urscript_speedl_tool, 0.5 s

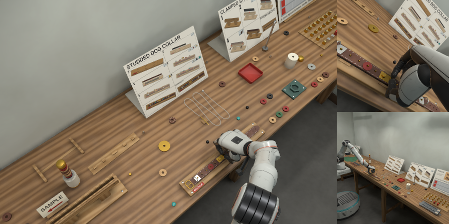R 253 1328 607, -4 100 6, -64 -7 76, 0, tips 25 51 155, 26 78 157, 10 62 94, -14 59 83, -31 58 76. Base. Camera 1361, 0 85 53, 100 0 0

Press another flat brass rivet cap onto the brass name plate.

speedl(in_tool([0.001, -0.003, 0.021, 0.00, 0.00, 0.00]), a=5)
rq_move(255)
set_thumb([0.002, 0.014, -0.007])
set_index([0.004, -0.014, -0.007])
set_middle([0.000, 0.002, -0.005])
set_ring([-0.002, 0.003, -0.006])
set_little([-0.001, 0.002, -0.004])
set_base([0.000, 0.000, 0.000])
